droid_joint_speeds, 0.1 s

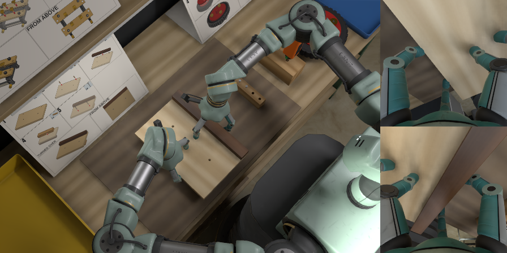R joints 91 19 -104 103 -114 81 -30, 457 -11 68, 0 14 -99, 0 -99 -14, 91, tips 0 -61 146, 44 20 147, -46 20 146. L joints 85 42 -95 112 -122 92 -47, 455 162 69, 0 -12 -99, 1 -99 12, 95, tips 0 63 146, 47 -20 147, -48 -20 147. Torso joints 366. Base. Camera 139 399 1345, 26 -26 -93, -72 -70 0

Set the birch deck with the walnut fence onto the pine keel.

[0.00, 0.00, 0.00, 0.00, 0.00, 0.00, 0.00, 0.51, 0.000, 0.000, 0.000, 0.018, 0.007, -0.002, -0.018, 0.002, -0.004, 0.00, 0.00, 0.00, 0.00, 0.00, 0.00, 0.00, 0.47, 0.000, -0.022, 0.011, 0.020, 0.005, -0.003, -0.001, -0.009, 0.001, 0.000, 0.000, 0.000, 0.00]
